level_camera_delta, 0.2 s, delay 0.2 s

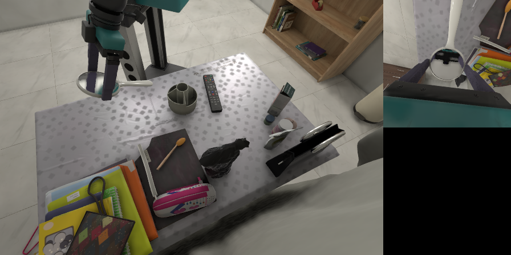R -256 386 385, -39 89 -23, 54 2 -84, 114. Camera 608, 3 85 52, 100 -3 0

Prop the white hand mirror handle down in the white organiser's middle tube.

R564434525483502528490
